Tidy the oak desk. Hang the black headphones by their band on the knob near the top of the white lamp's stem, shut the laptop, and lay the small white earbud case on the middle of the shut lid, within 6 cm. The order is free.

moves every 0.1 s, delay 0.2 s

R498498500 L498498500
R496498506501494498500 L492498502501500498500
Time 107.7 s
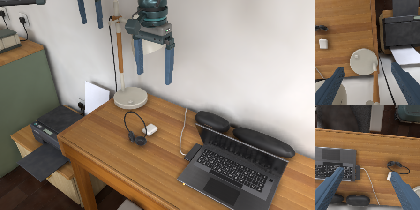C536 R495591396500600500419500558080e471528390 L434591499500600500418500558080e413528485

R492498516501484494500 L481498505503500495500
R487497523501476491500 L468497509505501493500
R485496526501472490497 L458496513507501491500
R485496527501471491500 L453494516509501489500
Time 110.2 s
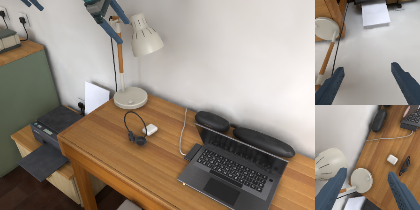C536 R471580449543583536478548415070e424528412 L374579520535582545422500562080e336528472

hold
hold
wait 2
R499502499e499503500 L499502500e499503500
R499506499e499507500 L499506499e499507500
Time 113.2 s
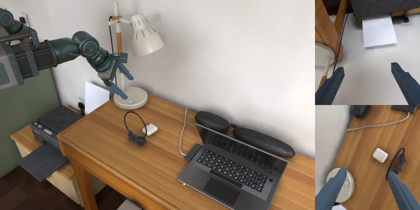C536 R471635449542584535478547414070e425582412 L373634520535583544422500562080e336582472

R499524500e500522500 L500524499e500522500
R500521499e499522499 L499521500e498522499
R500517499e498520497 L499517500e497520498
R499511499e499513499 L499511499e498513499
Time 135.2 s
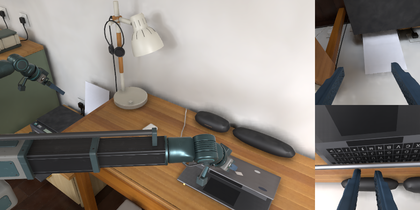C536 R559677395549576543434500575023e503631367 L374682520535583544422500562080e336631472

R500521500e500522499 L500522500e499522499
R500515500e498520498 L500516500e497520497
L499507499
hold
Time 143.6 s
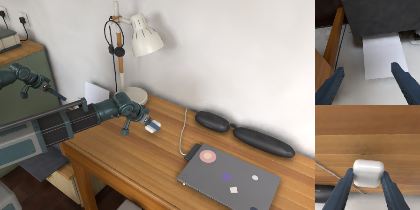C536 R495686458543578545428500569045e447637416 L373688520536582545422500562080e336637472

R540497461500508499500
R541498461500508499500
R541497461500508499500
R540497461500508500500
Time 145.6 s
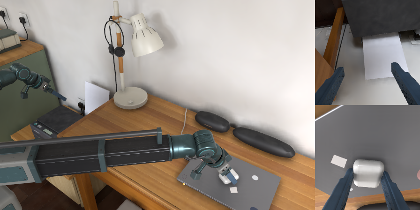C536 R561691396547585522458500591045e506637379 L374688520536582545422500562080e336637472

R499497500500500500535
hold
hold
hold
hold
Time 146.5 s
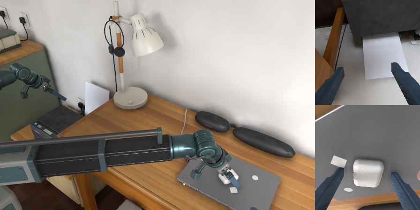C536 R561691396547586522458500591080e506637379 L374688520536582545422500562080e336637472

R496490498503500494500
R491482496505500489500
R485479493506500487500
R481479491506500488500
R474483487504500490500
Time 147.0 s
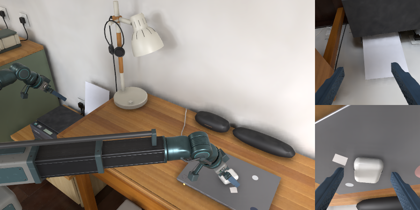C536 R559688395554581525457500590080e501637377 L374688520536582545422500562080e336637472

R466486484503500493500
R463488483503500494500
R464489483503500495500
R472491487502500496500
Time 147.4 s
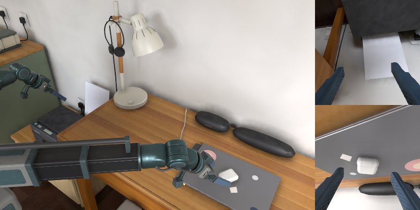C536 R548681390565570530457500591080e483637369 L374688520536582545422500562080e336637472

R481493491501500497500
R490496496
hold
hold
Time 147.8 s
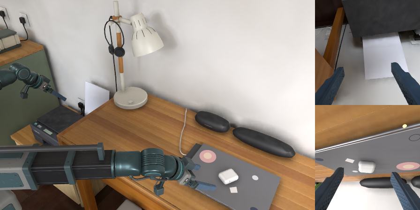C536 R536678385569565532457500590080e468637364 L373688520536582545422500562080e336637472

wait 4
R499498499
hold
hold
hold
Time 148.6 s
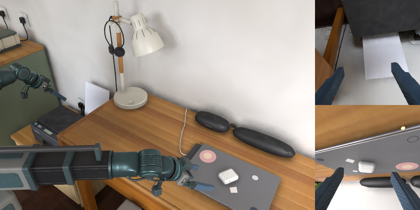C536 R536678384569565532457500590080e468637363 L374688520536582545422500562080e336637472

hold
hold
hold
hold
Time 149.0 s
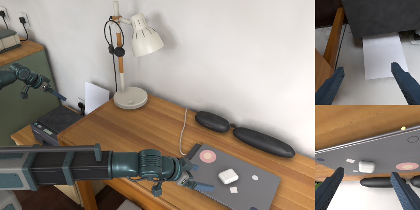C536 R536678384569565532457500590080e468637363 L374688520536582545422500562080e336637472

hold
hold
hold
hold
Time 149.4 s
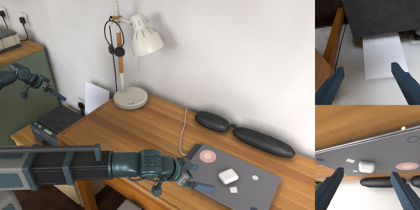C536 R536678384569565532457500590080e468637363 L374688520536582545422500562080e336637472

done
